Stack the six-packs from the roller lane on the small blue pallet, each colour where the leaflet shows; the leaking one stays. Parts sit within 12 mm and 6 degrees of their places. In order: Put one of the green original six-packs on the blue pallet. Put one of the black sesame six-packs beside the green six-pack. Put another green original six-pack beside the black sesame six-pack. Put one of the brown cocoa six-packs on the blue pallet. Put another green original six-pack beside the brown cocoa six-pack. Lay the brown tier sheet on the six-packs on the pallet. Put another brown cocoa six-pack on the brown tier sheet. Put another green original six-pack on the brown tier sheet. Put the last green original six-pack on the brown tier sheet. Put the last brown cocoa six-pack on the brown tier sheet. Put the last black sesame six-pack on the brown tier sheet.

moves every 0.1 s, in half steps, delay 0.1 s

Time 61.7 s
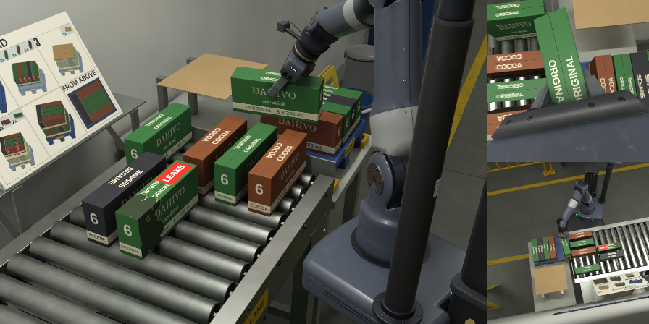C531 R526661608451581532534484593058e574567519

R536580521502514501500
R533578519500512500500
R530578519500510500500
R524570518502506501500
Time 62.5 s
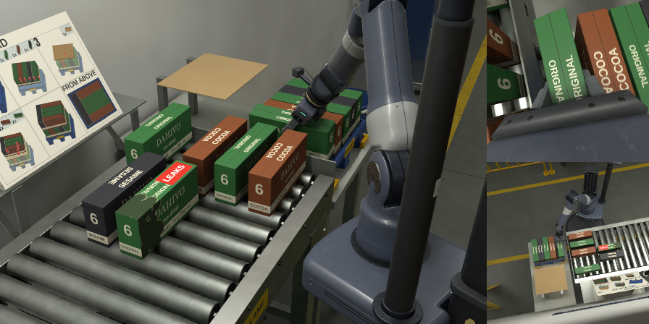C531 R537694617456581539546483587058e573579542

R503502499
hold
hold
R500502500503498499510
R500502500503498499505
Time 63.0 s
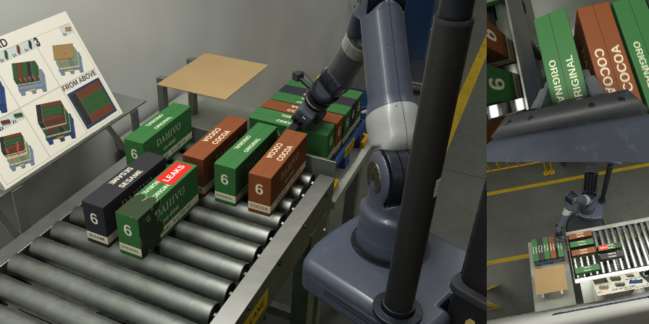C531 R538696617456581539546484587058e573580544

R499502497500500500500
hold
hold
hold
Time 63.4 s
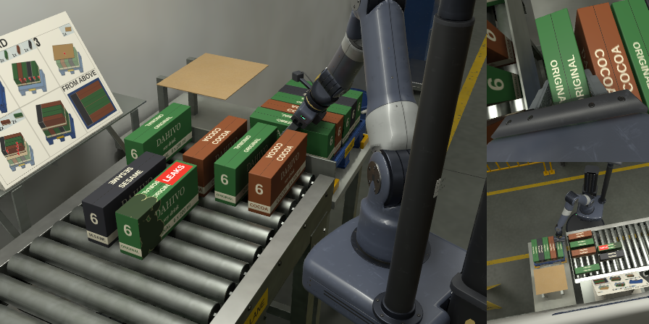C531 R537696617456581539546483587063e573581544

R501476498
R501450498
R503436499
R503432499497502501503
